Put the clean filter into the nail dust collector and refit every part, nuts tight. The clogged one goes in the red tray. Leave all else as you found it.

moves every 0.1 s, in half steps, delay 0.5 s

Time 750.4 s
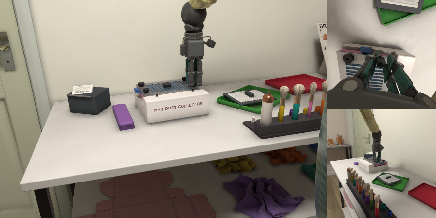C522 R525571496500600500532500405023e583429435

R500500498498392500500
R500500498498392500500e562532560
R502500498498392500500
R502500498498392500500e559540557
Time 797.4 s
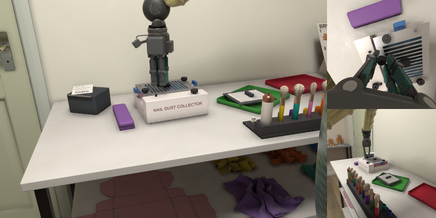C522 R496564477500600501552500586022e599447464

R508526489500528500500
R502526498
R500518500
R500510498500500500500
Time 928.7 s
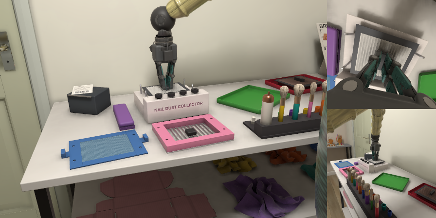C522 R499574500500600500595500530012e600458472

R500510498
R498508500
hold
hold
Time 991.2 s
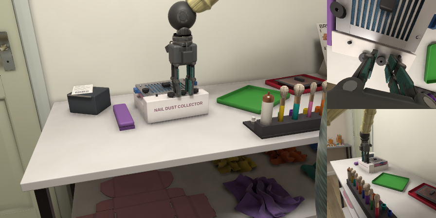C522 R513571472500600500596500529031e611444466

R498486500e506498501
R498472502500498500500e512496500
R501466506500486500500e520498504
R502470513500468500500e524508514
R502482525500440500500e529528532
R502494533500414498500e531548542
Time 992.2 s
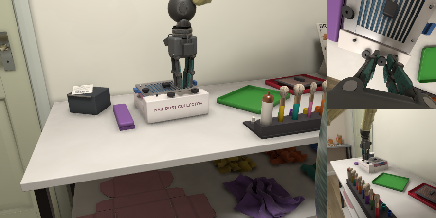C522 R513564474500600500589500546022e617446470

R504502537500402500500e521548528
R504500537500404500500e520546526
R504500537500404500500e518544524
R502500537500402500500e517540521
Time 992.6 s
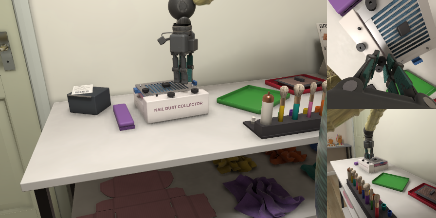C522 R514563484500600500527500596022e624458479

R504500537500402500500e515538519
R504500537500402502500e513540519
R502500537500404502500e513538517
R504500537500406500500e510534514
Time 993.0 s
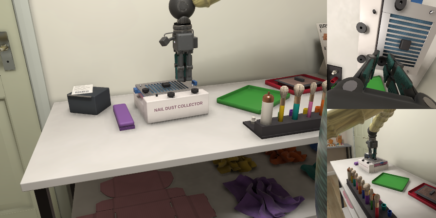C522 R515563492500600500455500589022e628468485

R502500535502408500500e508530512
R502500535502408500500e506530511
R504500537500408500500e506528509
R504500537500408500500e505528509
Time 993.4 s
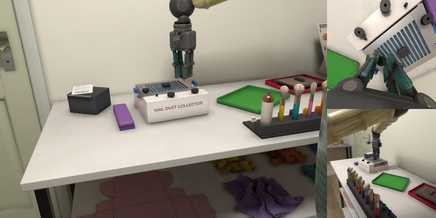C522 R516563501500600499406500535022e632477489

R502504535500406500500e505530509
R502504535500406500500e501528508
R501512527500428500500
R501518514500460502500
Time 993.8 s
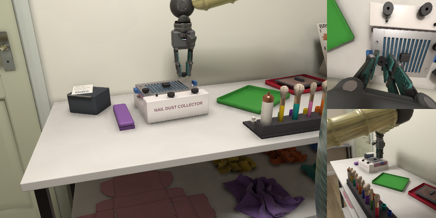C522 R516563508500600500403500475022e633484492

R501516504500482500500
hold
R498498500
hold
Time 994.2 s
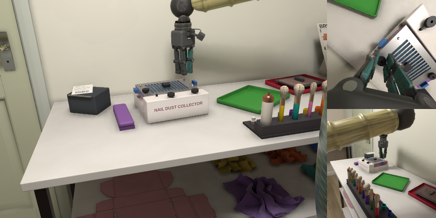C522 R517564516500600500442500419022e633490493

hold
hold
R500504498
R498508498
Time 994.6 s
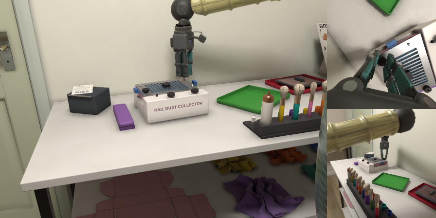C522 R517567517500600500452500412022e633491494

R498510500
R500510500
R500510498
R500508498
R500506500
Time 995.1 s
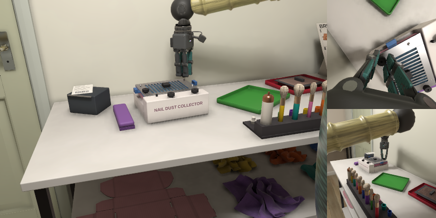C522 R517567517500600500452500412022e633491494

hold
hold
R500502500
R500504500
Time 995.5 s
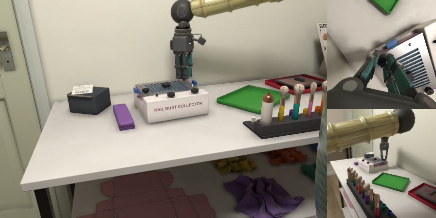C522 R517569517500600500452500412022e633492494

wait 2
R500504500500532500500e502502500
R500502500500566500500
R500502500500586500500e499486496
R500502500502596500500
R500502500502600500500e497482495
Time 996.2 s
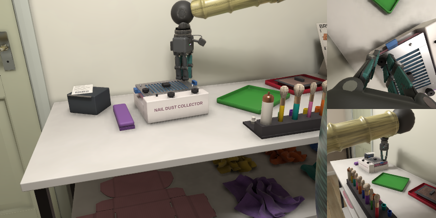C522 R517570517500600500452500412022e633492494

R500502500500602500500
R500502500500602500500e493482495
R500502500500602500500
R500502500500602500500e491478492
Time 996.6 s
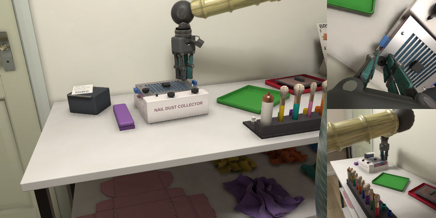C522 R517570517500600500407500464022e632489493

R500502500500602498500
R500502500500602498500e489478492
R500502500500602498500
R500502500500602500500e488474490
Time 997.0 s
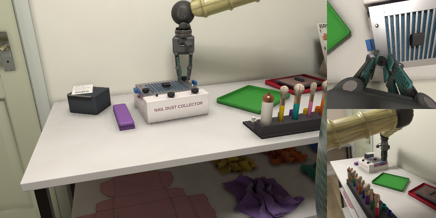C522 R517570517500600500405500531022e631484492

R500502500500604498500e486474487
R500502500500606498500
R500502500500608498500e484470485
R500502500500608498500
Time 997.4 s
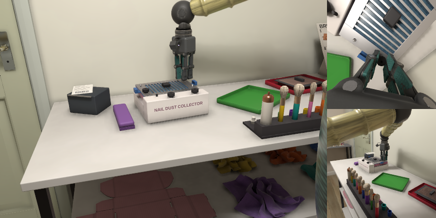C522 R517570517500600500454500589022e629479490

R500502500500606498500e478470484
R500502500500606498500
R500502500500606498500e477466480
R500502500502606498500
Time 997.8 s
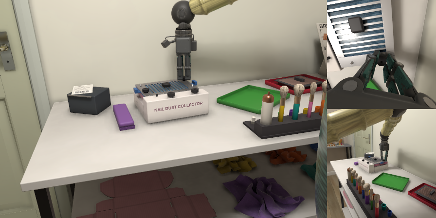C522 R517570517500600500532500595022e626472487

R500502500500606498500e472464475
R500502500500608498500
R500502500500608498500e466466472
R500502500500606498500
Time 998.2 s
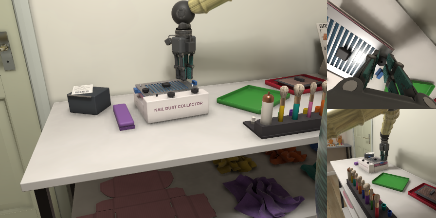C522 R517570517499600500595501532022e622465483

R500502500500606498500e461466467
R500502500500606498500
R500502500500606498500e456466464
R500502500500606498500
